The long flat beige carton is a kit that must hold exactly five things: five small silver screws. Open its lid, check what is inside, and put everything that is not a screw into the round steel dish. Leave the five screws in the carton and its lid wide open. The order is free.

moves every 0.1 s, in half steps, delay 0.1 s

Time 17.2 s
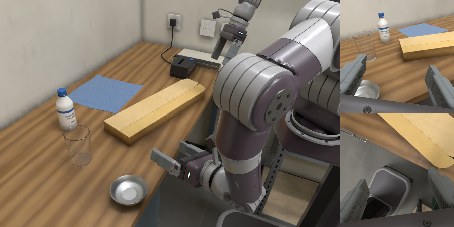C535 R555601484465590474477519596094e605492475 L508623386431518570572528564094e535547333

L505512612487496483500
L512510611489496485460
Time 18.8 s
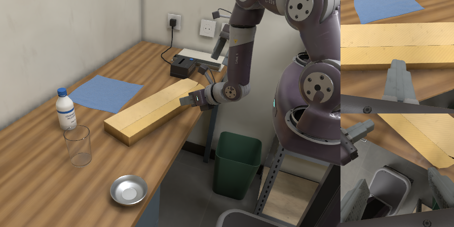C535 R555602485465590474477519595094e605492476 L521631457438558553573517566000e558529426

L502500498
L500510500
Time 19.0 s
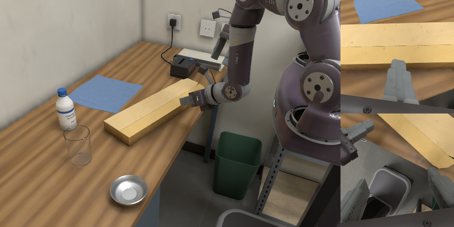C535 R555602485465590474477519595094e605492476 L521631457438558553573517566000e558529426

L496524499
L493546503
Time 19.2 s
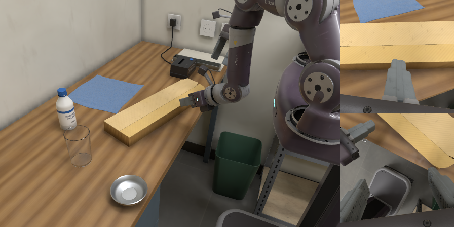C535 R556602485465590474477519595094e605492476 L521634457438558553573517566000e557531427

L491564504
L488568506
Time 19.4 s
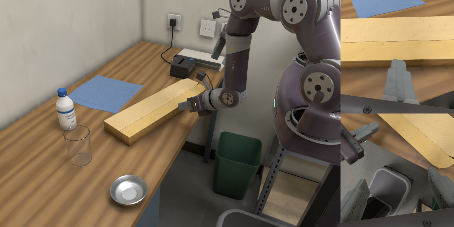C535 R556601485465590474477519596094e605492475 L520639457438558553573517566000e556535428

L488560508
L485540511
